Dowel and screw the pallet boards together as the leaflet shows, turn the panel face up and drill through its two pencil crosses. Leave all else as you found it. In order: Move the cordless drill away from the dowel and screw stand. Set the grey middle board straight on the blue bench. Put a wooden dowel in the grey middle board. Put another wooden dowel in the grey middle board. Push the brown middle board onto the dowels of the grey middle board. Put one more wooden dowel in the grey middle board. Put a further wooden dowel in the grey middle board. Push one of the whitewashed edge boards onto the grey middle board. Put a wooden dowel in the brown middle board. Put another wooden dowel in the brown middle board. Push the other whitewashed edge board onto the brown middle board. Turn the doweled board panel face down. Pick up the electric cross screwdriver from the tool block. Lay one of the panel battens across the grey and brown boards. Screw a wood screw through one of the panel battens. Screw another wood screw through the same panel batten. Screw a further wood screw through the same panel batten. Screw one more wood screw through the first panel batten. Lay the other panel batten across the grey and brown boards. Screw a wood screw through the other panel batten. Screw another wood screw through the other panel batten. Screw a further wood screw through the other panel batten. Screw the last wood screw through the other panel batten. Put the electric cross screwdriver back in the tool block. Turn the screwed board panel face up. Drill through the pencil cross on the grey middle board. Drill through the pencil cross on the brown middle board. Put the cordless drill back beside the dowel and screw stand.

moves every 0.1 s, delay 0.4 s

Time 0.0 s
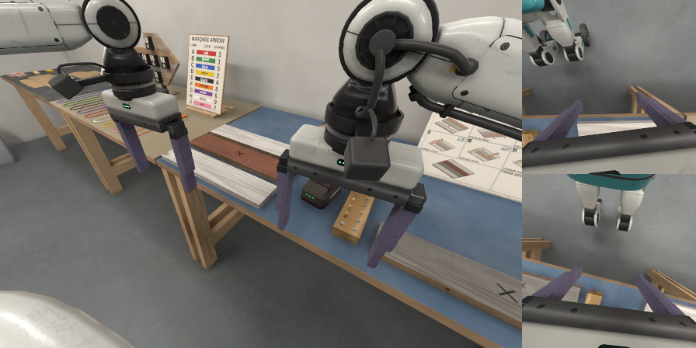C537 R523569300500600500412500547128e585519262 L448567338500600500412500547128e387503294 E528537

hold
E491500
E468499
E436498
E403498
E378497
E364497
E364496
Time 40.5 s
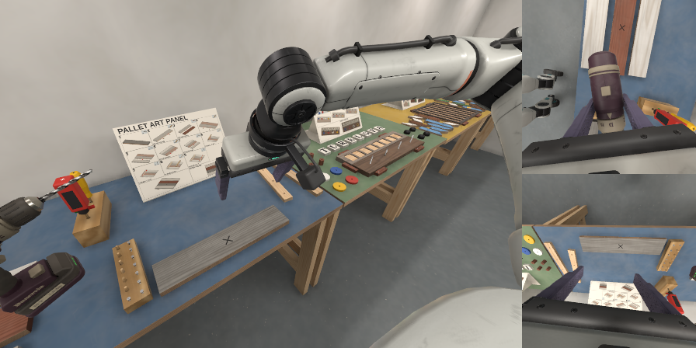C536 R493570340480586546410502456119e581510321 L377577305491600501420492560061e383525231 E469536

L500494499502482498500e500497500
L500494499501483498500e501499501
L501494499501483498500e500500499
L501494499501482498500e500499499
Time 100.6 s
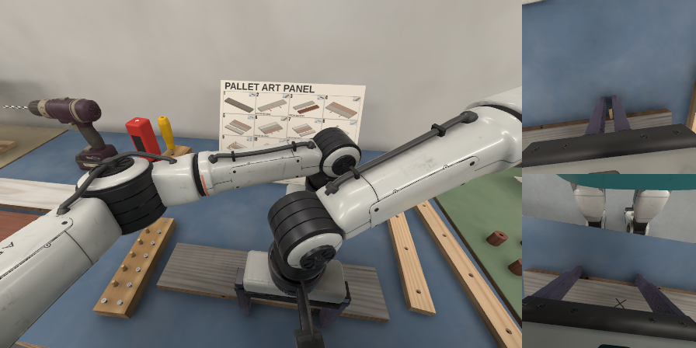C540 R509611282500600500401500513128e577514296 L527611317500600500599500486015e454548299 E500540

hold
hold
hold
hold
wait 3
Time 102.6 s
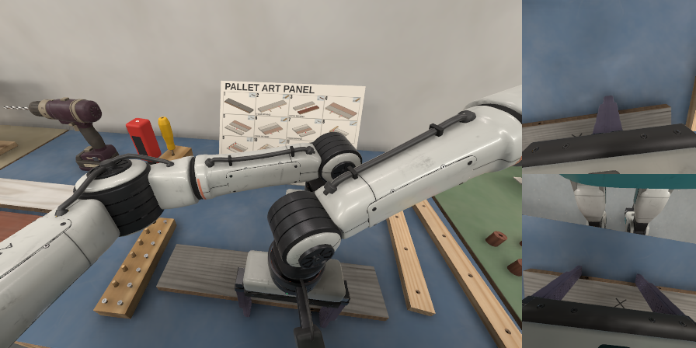C540 R509611283500600500401501512127e577514296 L526611314500600501599500488000e452549300 E500540

hold
R502501515505496500500 L500502486494502501500
R501500509504498500500 L501501494496502501500
R501500503502500501500 L502501501497502501500
R500499497500500501500 L502498507499501501500
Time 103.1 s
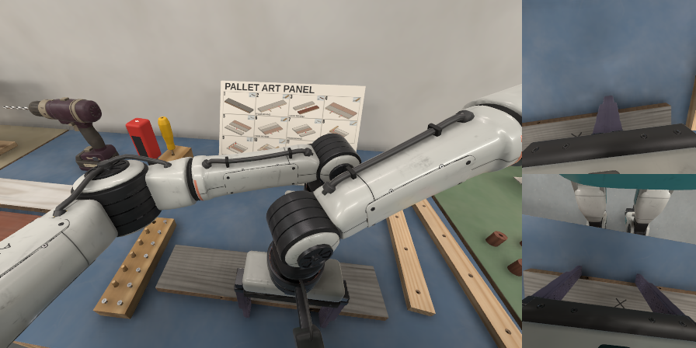C540 R509611282501600499401501512127e576514296 L526611314501600502599499488000e451549300 E500540

R500499494500500500500 L502487508e504487501
R499500495 L500475504501500499522e499482503
R499500497 L498474504504501497500e490488503
L496479508507502495500
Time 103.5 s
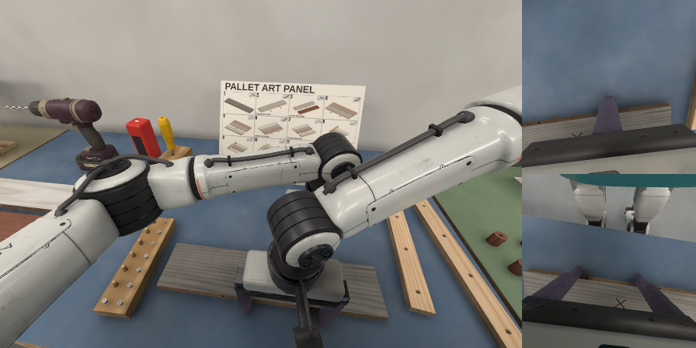C540 R509611283500600500401500513128e577514296 L526611314500600500599500486000e452549299 E500540

L494484512511503492500
L493487515513504491500
L492487516514504490500
L492488516515504490500
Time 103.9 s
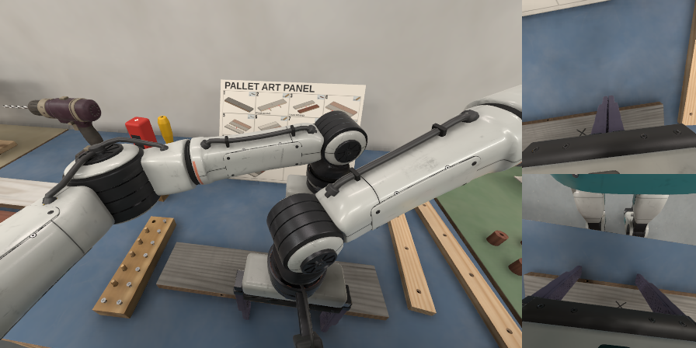C540 R509610281500600500401500513128e576514296 L526602317502600504599498486012e451543300 E500540

L492489516515505491500
L491490516515505491500
L490490517515504491500
L489491518515504491500
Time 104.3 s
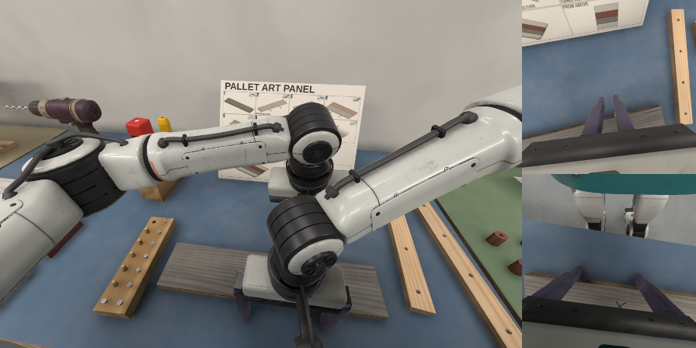C540 R509611281500600500401500513128e576514296 L524597322514597519597490480022e438542302 E500540

L488492518515505491500
L486493518515505491500
R499500500 L483494518515505491500
R497500501 L481496517515506491500
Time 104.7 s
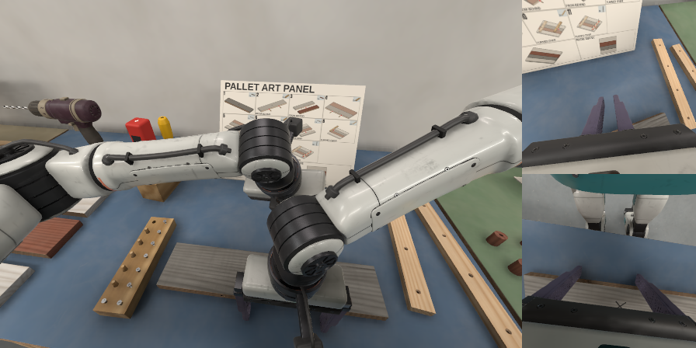C540 R509611281500600500401500513128e576514296 L519591330532585542593481469022e424544300 E500540

R489500502 L478498516515507491500
R481500502 L474499514515507492500
R474500503500499500500 L469500511514509492500
R470500504 L466501508513511493500
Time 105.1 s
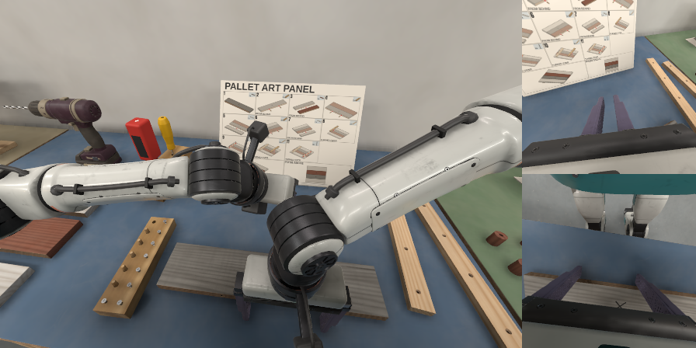C540 R509611281500600500401500513128e576514296 L513588338546568557587477457022e407549294 E500540

R472499505e474500503 L463502504512512494500
R478499506 L462502500511513495500
R488500504 L461501496510515495500
L459500494509515495500
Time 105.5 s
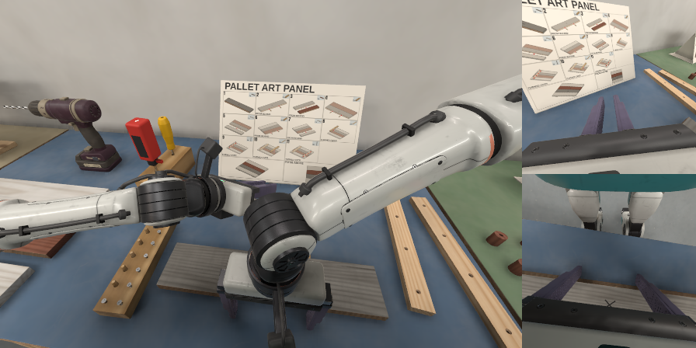C540 R503611282500600500401500513128e569515298 L503587344559550563580478444022e388555281 E500540

R500500500500499501500 L457498492509515496500e486465483
L456499488508517497500e490476485
L457501485505518498500
L457501484505518499500
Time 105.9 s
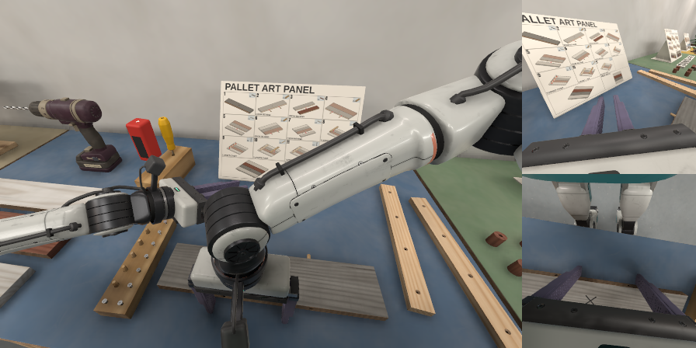C540 R492611284501600500401501512128e560516299 L485589345576532556563484424022e373549265 E500540

L457501482505518499500
L457500481504519498500
L458499481503519498500
L459499482503519498500
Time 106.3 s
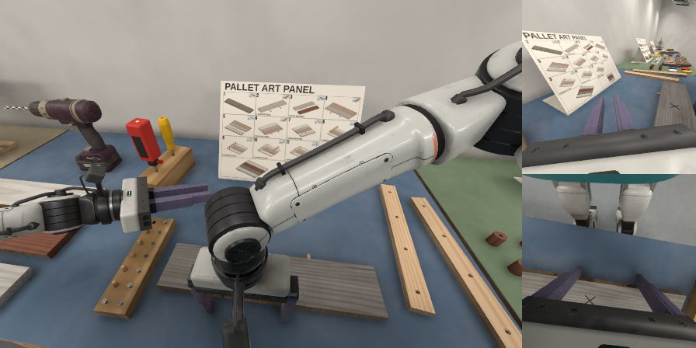C540 R492611284500600500401500511128e560516299 L467588341588522542545491411022e368538258 E500540

L459500482503518498500
L462502482502517498500
L474509488501512498500
L489517495500507499500
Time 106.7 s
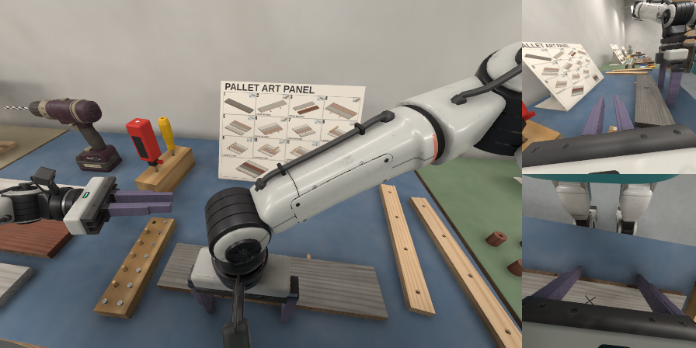C540 R492611284500600500401500511128e560516299 L445588331597517515516497401022e368538258 E500540

L498514499500503499500
hold
L501501500
hold
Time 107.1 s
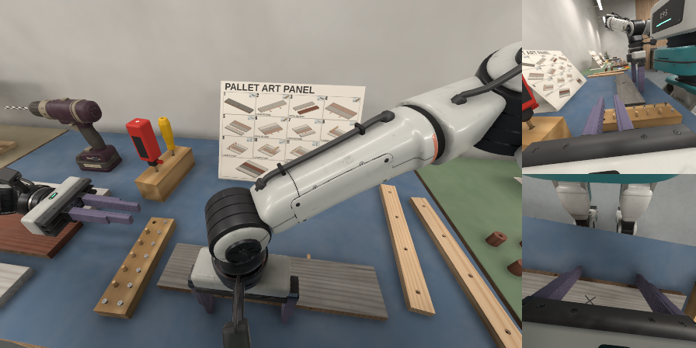C540 R492611284500600500401500511128e560516299 L428590324599514493493500400022e372543265 E500540

hold
L501500501
L500500500
hold
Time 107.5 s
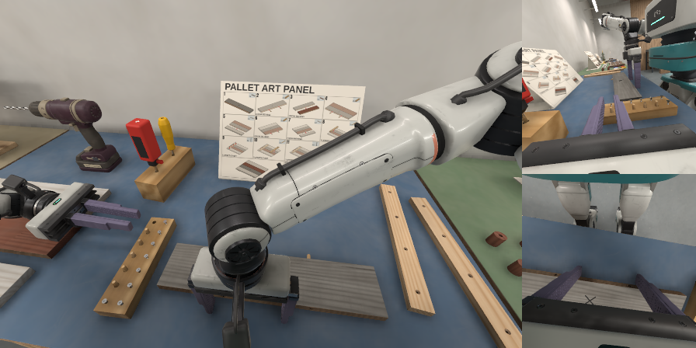C540 R492611284500600500401500511128e560516299 L427594324599513490490501400022e374546267 E500540

L500500500
L506505500
L512511499500500501500
L513513499
L508512499
L504510499
L501507499
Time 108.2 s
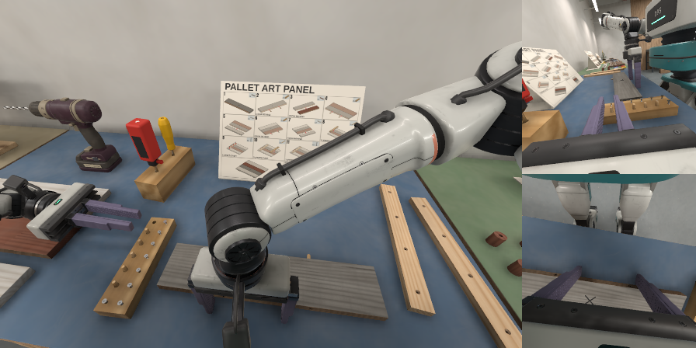C540 R492611284500600500401500511128e560516299 L428594324599513491490501400022e374546267 E500540

L500503500
hold
hold
L500500500500500500478
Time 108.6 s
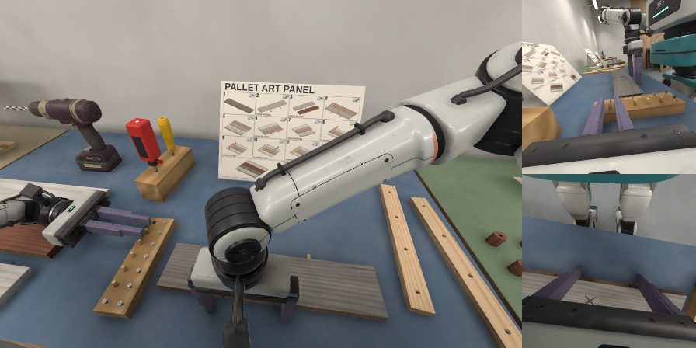C540 R492611284500600500401500511128e560516299 L432599323599514490490500400022e375548268 E500540

hold
hold
hold
hold
hold
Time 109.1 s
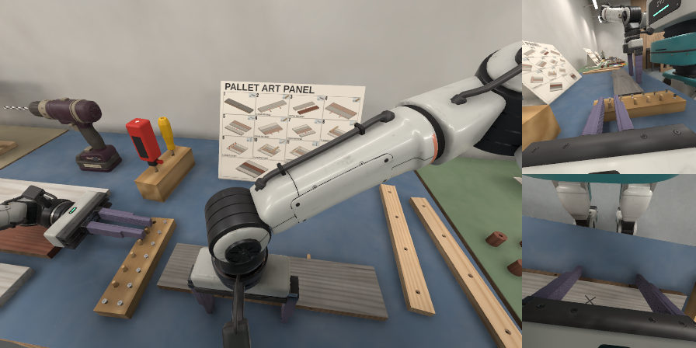C540 R492611284500600500401500511128e560516299 L432601323599514490490501400022e375548268 E500540

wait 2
L500494500
L500486500
L501477500
L503473501498499501500e492481490
L511479504495496505500
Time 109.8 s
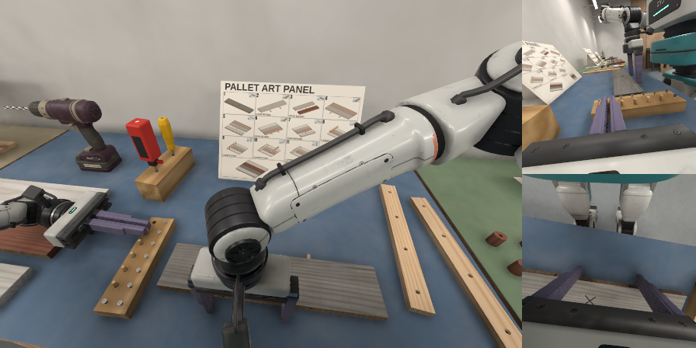C540 R492611284500600500401500511128e560516299 L432600323599514490490501400006e375548268 E500540

L520489506492493509500
L524495506490492511500
L525497507489491511500
L525498507490491512500
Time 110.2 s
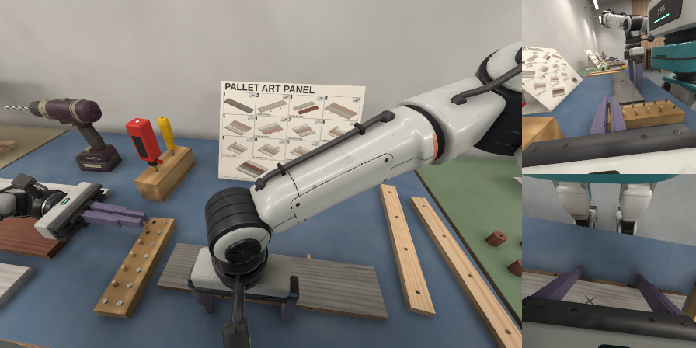C540 R492611284500600500401500511128e560516299 L433592323598515491491499400006e372543265 E500540

L524498506490491512500e497489493
L524498506490491512500
L523498506490491512500
L523498505490491512500e504489506
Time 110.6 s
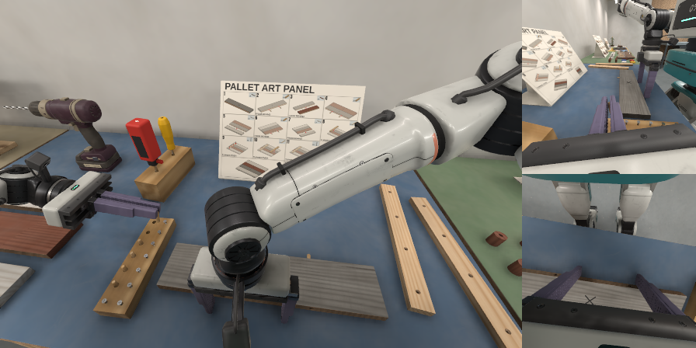C540 R492611284500600500401500511128e560516299 L443588326596529499504484401006e369535260 E500540

L522498504490491512500e505490507
L521498504490490512500e508486511
L520498503490490512500
L519499502490490511500
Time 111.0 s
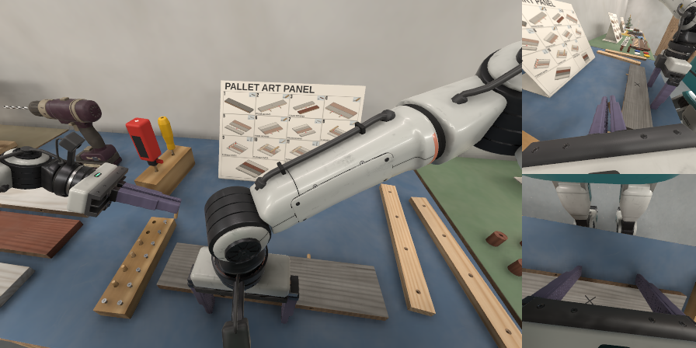C540 R492610284500600500401500511128e560516299 L454587329588547506521472406006e369529259 E500540

L518500501490490512500e516479516
L517500500491490512500e517481516
L515500499491490512500e519480516
L514502497491490512500e521480516
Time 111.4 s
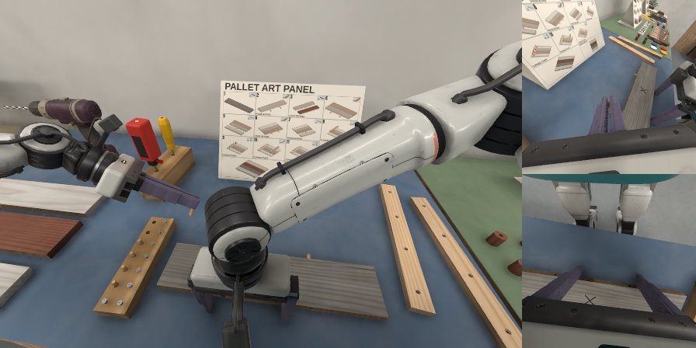C540 R492611284500600500401500511128e560516299 L463587330576564509540464416006e372523264 E500540

L514503496491489512500e523481516
L514503496492489512500e525482516
L514504495492489512500e527483516
L514504494492489512500
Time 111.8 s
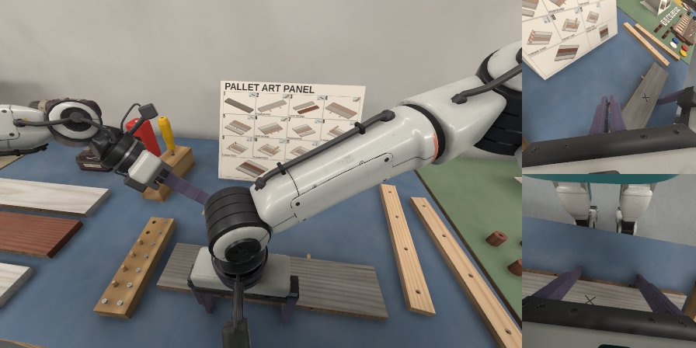C540 R492611284500600500401500511128e560516299 L470587331564576510557462427006e380513271 E500540

L515505493492489512500
L516506493492489512500
L517506493492489512500
L517506493492490512500
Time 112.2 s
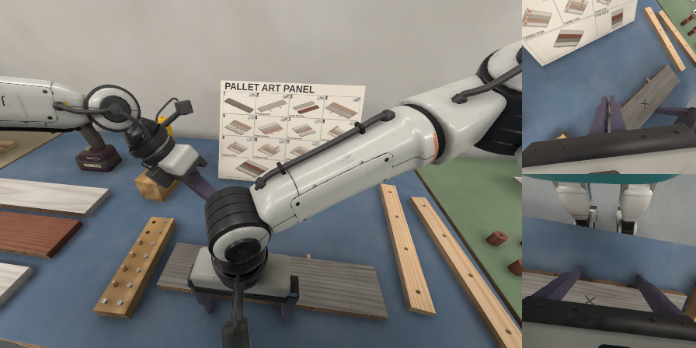C540 R492610284500600500401500511128e560516299 L477588328545589508576467444006e391505278 E500540

L518506493492490512500
L520507493492490512500
L521507493493490512500
L520507493493490511500
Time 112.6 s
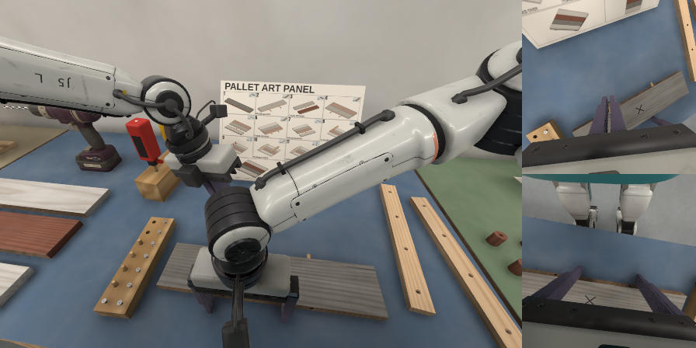C540 R492610284500600500401500511128e560516299 L484590325526597502589477462006e409497285 E500540

L517508494494492510500
L511512496496495507500
L505515498498497503500
L501510499
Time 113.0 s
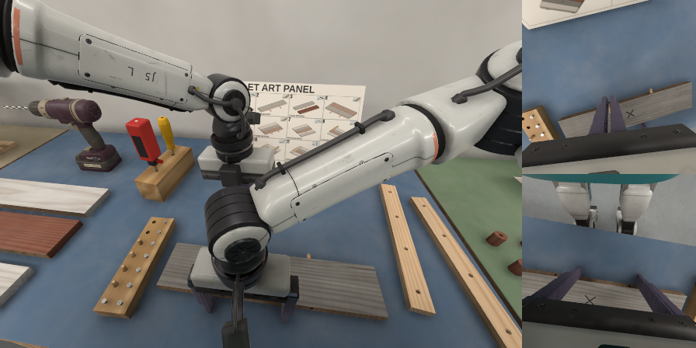C540 R492610284500600500401500511128e560516299 L493593322508599493597491479006e430496290 E500540

hold
hold
L501500500
hold
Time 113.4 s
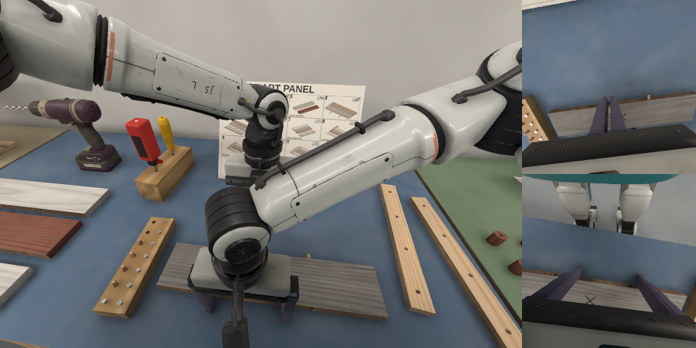C540 R492610284500600500401500511128e560516299 L498598320497599486599501488006e442500293 E500540

L500500500
hold
hold
hold
L488506502
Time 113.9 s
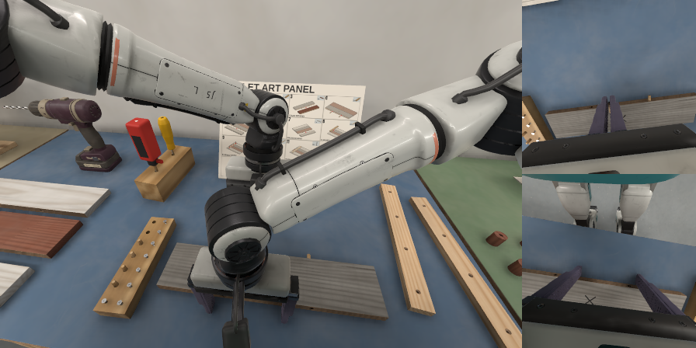C540 R492610284500600500401500511128e560516299 L498599320498599486599501488006e442500293 E500540

L475513504e476509505
L471515504499501499500
L473514503e475511504
R500500500 L481512503e480513504
L489511502e488511503
L494509501
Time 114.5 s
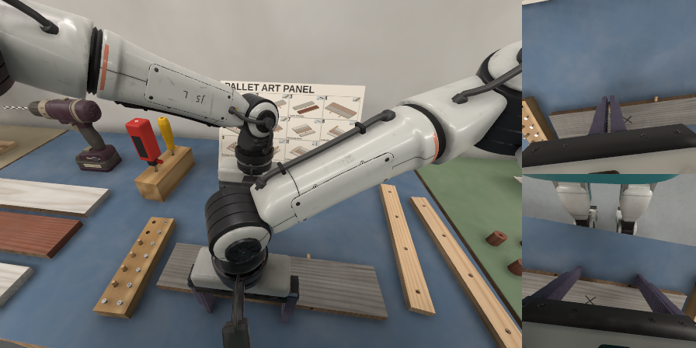C540 R492610284500600500401500511128e560516299 L493602321498599486599500488006e437502294 E500540

L498507500
L499505500
L500504500
L500502498
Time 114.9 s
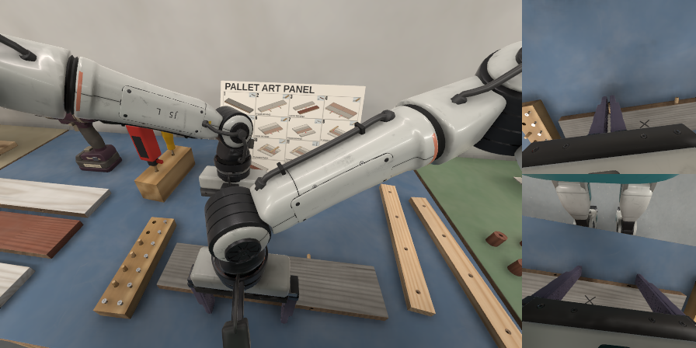C540 R492611284500600500401500511128e560516299 L484608322499599485599499487006e429507296 E500540

L500500497
R500500501 L499499496
L499500495
R501500502 L499500495
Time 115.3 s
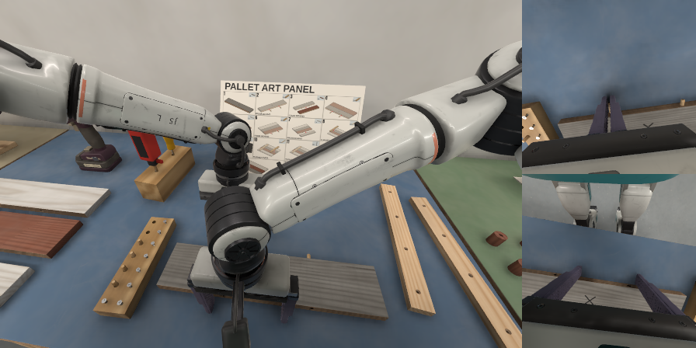C540 R492610284500600500401500511128e560516299 L483610322498599486599500487006e429508296 E500540

R501500504501500500500 L499500494
R501501505 L499501494499500500500
R500501507 L499501494
hold
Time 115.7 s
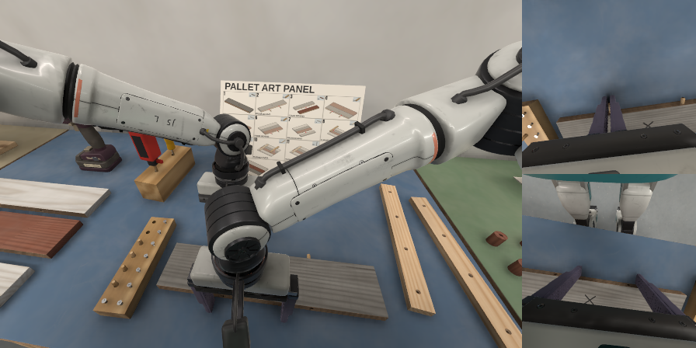C540 R492610284500600500401500511128e560516299 L483610321498599486599500487006e428508296 E500540

R500500506502501500500 L500501495
hold
hold
R501500504501501500500 L501501497498501501510
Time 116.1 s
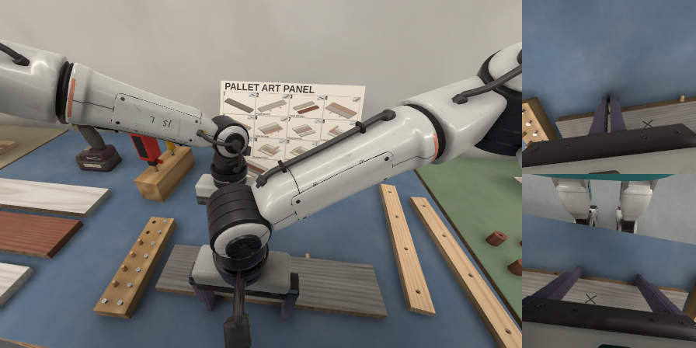C540 R492611285500600500401500511128e561516299 L483610320499599486599499487006e427507295 E500540

R501500503 L501501498499501500509
R500499502 L501501499499500500500
R500499501500501500500 L501501501500500500500
L501501505504500500500
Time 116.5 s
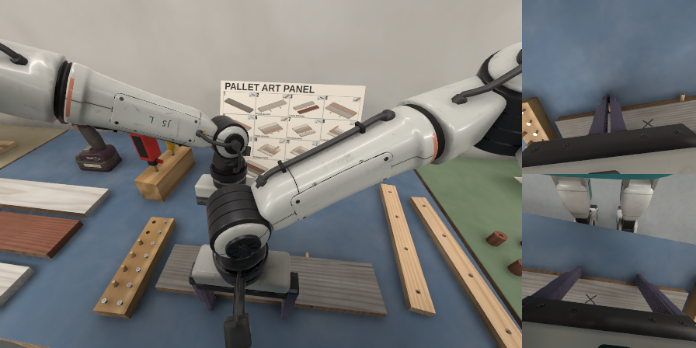C540 R492611285500600500401500511128e561516299 L483610319499599486599500487006e427507295 E500540

L501501507508499499500e496496498
L501501507509499499500e494497498
L501501507508499499500e495498498
L501500505505499499500
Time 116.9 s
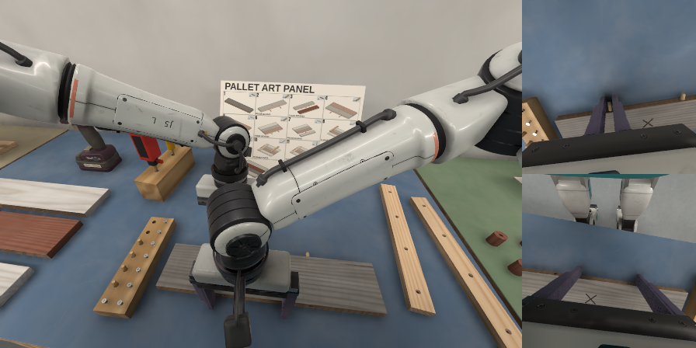C540 R492610286500600500401500511128e561516299 L483610319498599486599500487015e427507295 E500540

hold
L500500500
L500500500500500500485
hold
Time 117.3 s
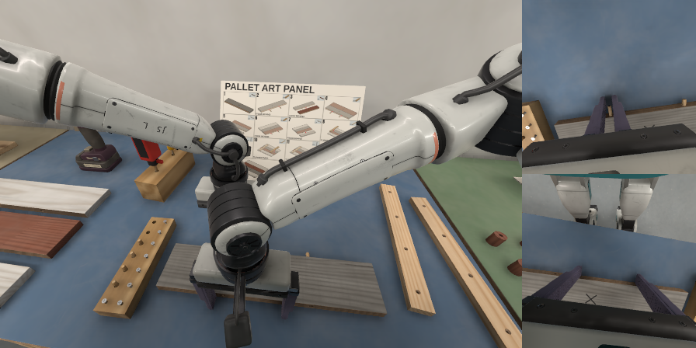C540 R492610286500600500401500512128e561516299 L483611322499600498599500488015e426506294 E500540

hold
hold
hold
hold
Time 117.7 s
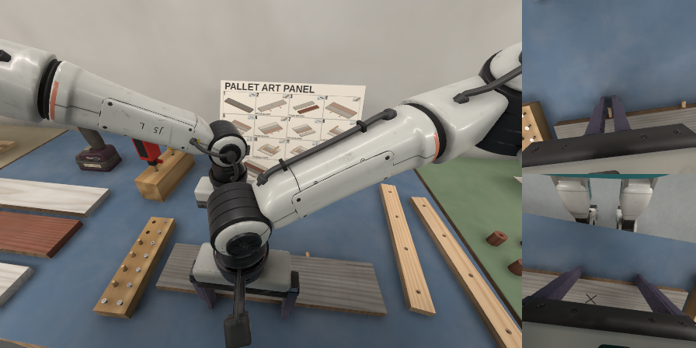C540 R492610286500600500401500512128e561516299 L484611323500600499599500489015e425505294 E500540

hold
hold
hold
hold
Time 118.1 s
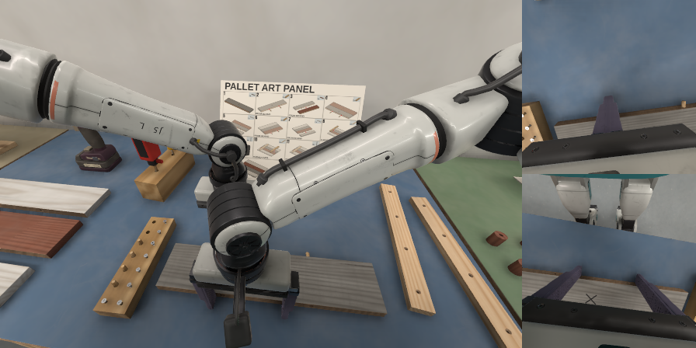C540 R492610286500600500401500512128e561516299 L483610323500600499599500489000e425505294 E500540

L500500499
R500501502501501500500 L500501496
R500501504 L499501494499500500500
R500501506502502499500 L499501491498500501500
R501500508 L499501488497500501500
R501500511503503500500 L499501486
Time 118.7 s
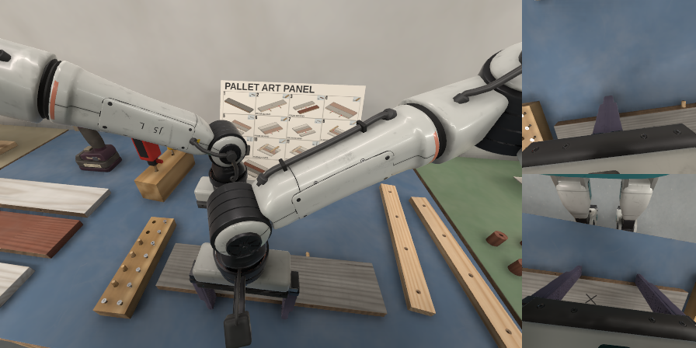C540 R492610286500600500401500512128e561516299 L484610323500600499599500489000e425505294 E500540

R502501513503505500500 L498502484
R502501515 L498503482495500501500
R502501517504506499500 L498503480
R502501520505507499500 L498503478494501501500
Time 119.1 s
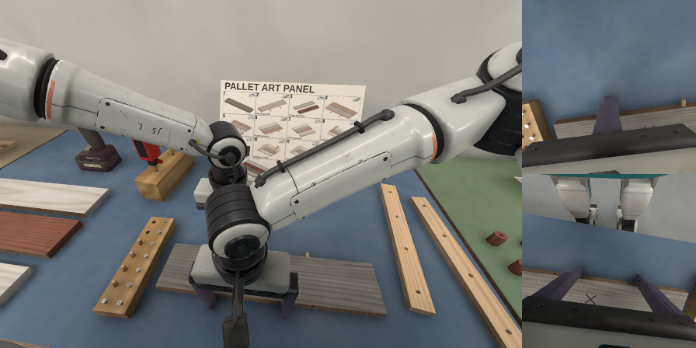C540 R492611285500600500401500511128e560516299 L483610321500600500599500489000e425505294 E500540

R503501521506507499500 L498503476
R503501522
hold
L498505478
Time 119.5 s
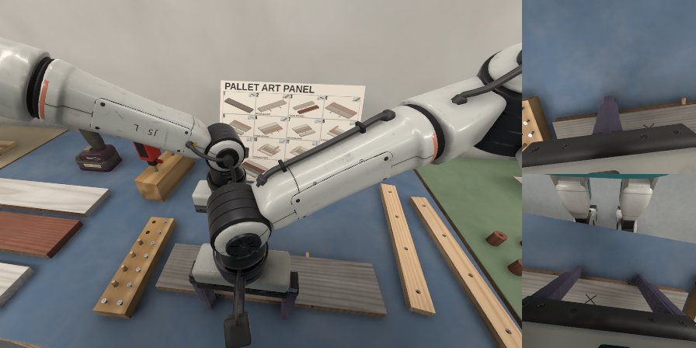C540 R492611285500600500401500511128e561516299 L483610320500600500599500490000e424504293 E500540

hold
R503501521 L498504479
R502500516504506499500 L499504485
R502500511503504499500 L499504493494500501500
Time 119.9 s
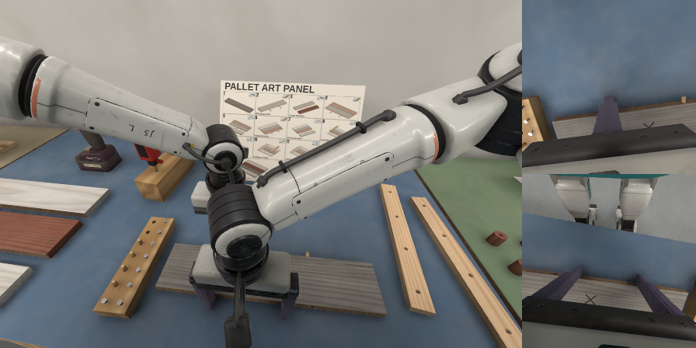C540 R492611285499600500401499511128e561516299 L483610320500600502599500489000e424503293 E500540

R501499505502503499500 L500502501497500501500
R500497499501502499500 L502498506499501501500
R500489496500501500500e499490497 L501487506
R500480497 L497476503499500500540
R501475500 L485475501499503499540
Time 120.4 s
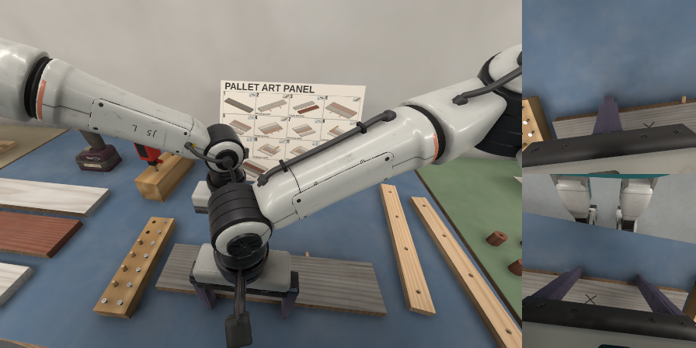C540 R492611286499600500401499511128e561516299 L483610320500600500599500489000e424504293 E500540

R502473500 L473480501499507499540
R499471500 L459486502499511499540
R499472499 L451489502499513500540
R499482500 L447491501499513500540
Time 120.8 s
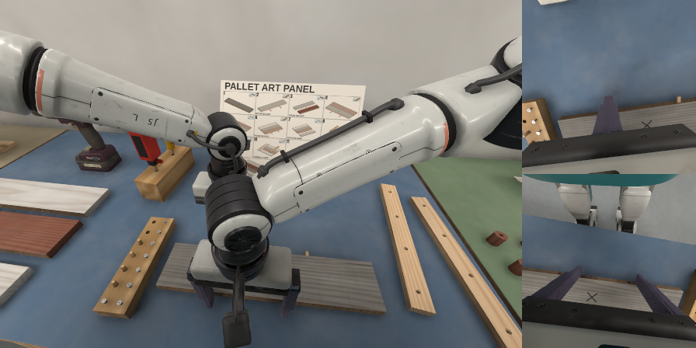C540 R492606285499600500401499511128e562513298 L483605322499600499599501488000e424503293 E500540

L447492502499514500540e457512481
L447493501498514501525e460514480
L447494500498514502500e466512479
R500500500 L446494500498514502500e469515479
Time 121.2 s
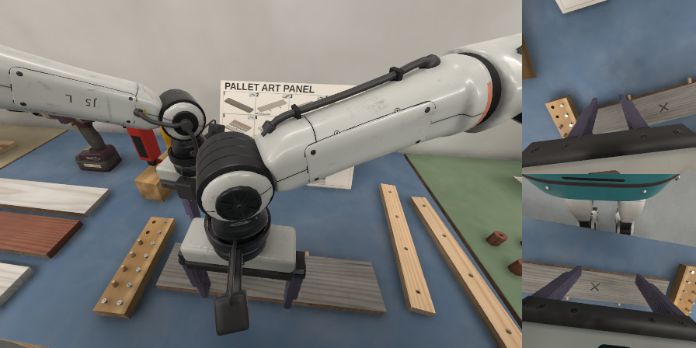C540 R492595285499600500401499512128e564507296 L469598323501600499597499476052e407501286 E500540

L445495500497515503500e473515480
L445497499497515504500
L446498499497515504500
L446499501497516505500e483514484
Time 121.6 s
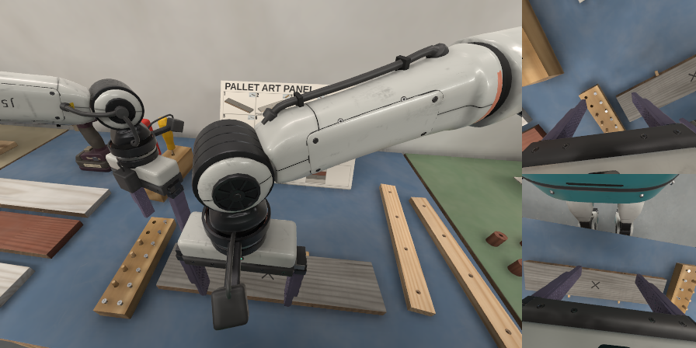C540 R492592285500600500401500512128e564507296 L443595323500600496588498453107e389507277 E500540

L445500502498516505500e485515486
L445501503499516505500e487511485
L445500504499516505500e489507485
L445500505500516504500e491506487
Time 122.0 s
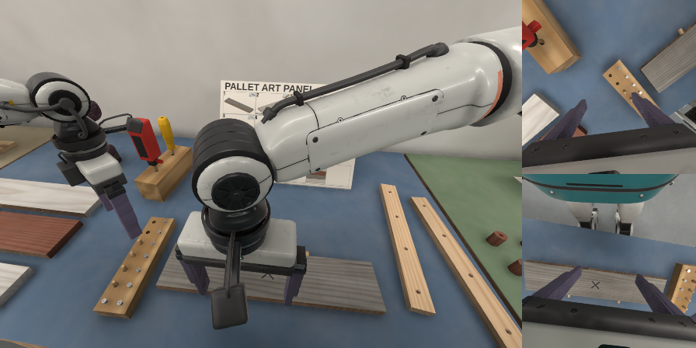C540 R492592285500600500401500512128e564507296 L418593323495600493575499434107e378513268 E500540

L446501507500516504500
L446501507501516504500
L450501507501515504500e493511491
L469501504500509502500e496509495
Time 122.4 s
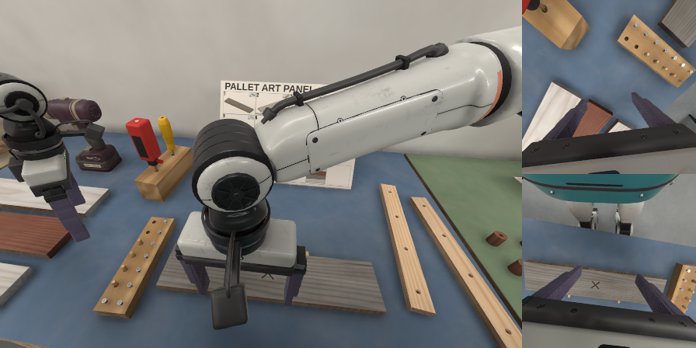C540 R492592285500600500401500512128e564507296 L394593324487599493557502418107e372518261 E500540

L491500502500503501500
hold
hold
L500500500
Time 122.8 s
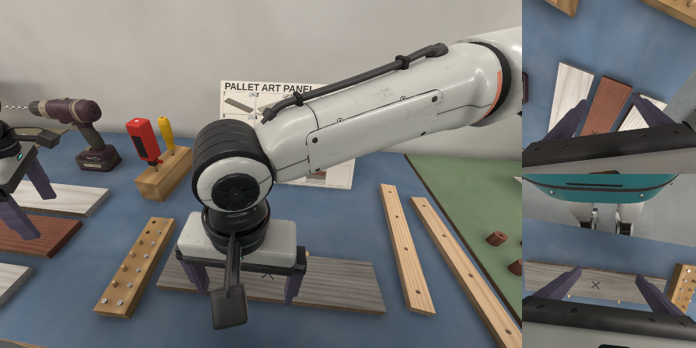C540 R492592285500600500401500512128e564507296 L370593327481598497535504407107e368522255 E500540

hold
R500498500 L500499500
R500493500e499491500 L500494500e500494500
R500486500e499483500 L500486500e500486500
